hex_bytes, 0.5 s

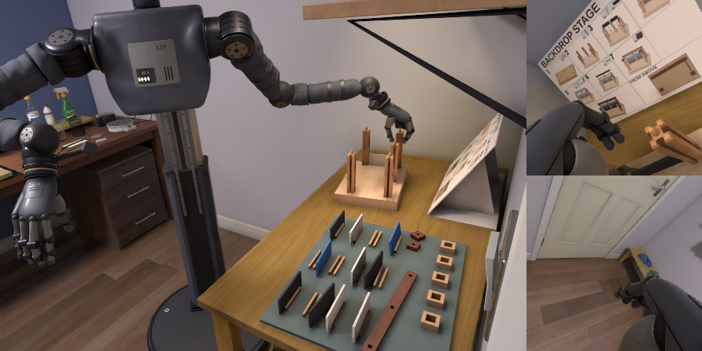R -467 412 640, 0 100 0, 12 0 -99, 96, tips 15 -12 123, 21 106 124, 4 106 125, -13 107 122, -28 104 102. L 454 485 1276, 6 99 12, -95 2 30, 26, tips 15 -26 124, 24 -67 126, 6 -67 126, -10 -39 63, -22 -39 58. Base. Camera 664, -4 42 91, 100 9 0

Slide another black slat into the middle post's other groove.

800800800800800800000800800800800800800800800800800800800800800800A1192B45F7F97F8859BB08008008008008008008008008008017F281F800800800800800800
